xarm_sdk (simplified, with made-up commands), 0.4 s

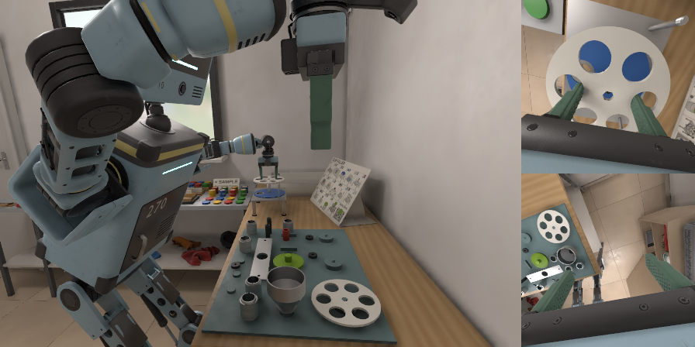R 569 -349 493, 0 0 -100, 0 -100 0, 110. L 308 714 182, 0 0 -100, 99 11 0, 73. Base. Camera 563 -689 517, -21 96 -21, 98 20 -4
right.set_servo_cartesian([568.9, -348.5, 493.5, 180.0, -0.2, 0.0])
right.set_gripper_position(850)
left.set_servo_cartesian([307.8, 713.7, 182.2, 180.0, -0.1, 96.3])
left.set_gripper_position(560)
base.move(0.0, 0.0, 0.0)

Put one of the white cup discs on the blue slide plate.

right.set_servo_cartesian([569.0, -348.4, 493.7, 180.0, -0.2, 0.0])
left.set_servo_cartesian([308.2, 712.9, 174.7, 180.0, -0.1, 97.1])
left.set_gripper_position(485)
